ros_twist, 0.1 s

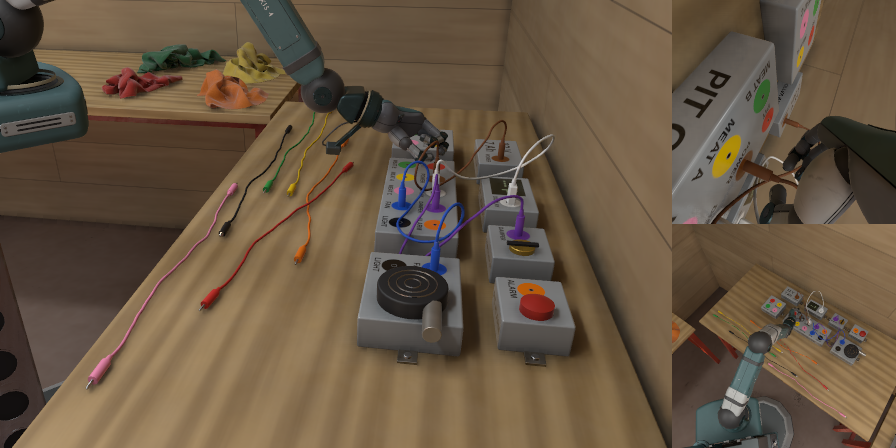R 629 -446 87, 21 -86 -47, 97 23 0, 11, tips 18 29 106, 17 65 108, 6 44 74. Base. Camera -119 -1151 481, 53 71 -46, 81 -59 0

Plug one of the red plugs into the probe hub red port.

twist: {linear: {x: -0.035, y: 0.092, z: 0.099}, angular: {x: 0.00, y: -0.01, z: 0.08}}
gripper: {position: 0.011}
thumb: {thumb_x: 0.000, thumb_y: 0.000, thumb_z: 0.000}
index: {index_x: 0.000, index_y: 0.000, index_z: 0.000}
middle: {middle_x: 0.000, middle_y: 0.000, middle_z: 0.000}
cmd_vel: {linear: {x: 0.000, y: 0.000}, angular: {z: 0.00}}
